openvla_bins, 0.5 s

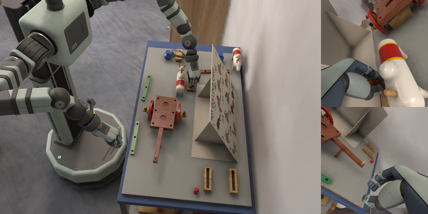R -173 133 1153, 6 65 76, 94 21 -25, 18, tips 13 24 105, 19 55 106, 5 54 106, -9 33 55. L 148 -113 1524, -1 62 78, -29 -75 59, 6, tips 13 -30 105, 20 -47 106, 5 -51 106, -8 -34 52. Base. Camera 1171, 2 -62 -78

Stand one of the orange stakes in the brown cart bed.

128 128 128 128 128 128 57 128 128 128 128 128 128 128 128 128 128 128 128 128 118 114 128 127 127 0 127 128 128 128 129 128 128 128 128 128 127 127 128 128 128
